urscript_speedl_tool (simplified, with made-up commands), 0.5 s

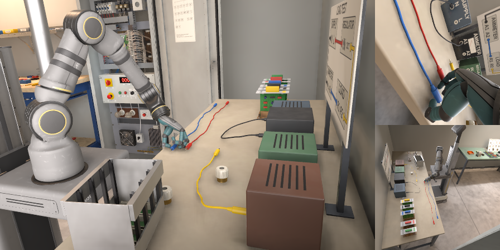R -72 372 900, -14 92 -37, 94 0 -35, 16, tips 14 19 91, 14 59 91, 5 36 63. Base. Camera 372, -2 31 95, 100 7 0

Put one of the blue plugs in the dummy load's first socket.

speedl(in_tool([0.000, 0.000, 0.000, 0.00, 0.00, 0.00]), a=5)
rq_move(235)
set_thumb([-0.001, 0.003, 0.000])
set_index([0.000, -0.006, 0.001])
set_middle([0.000, 0.000, 0.000])
set_base([0.000, 0.000, 0.000])
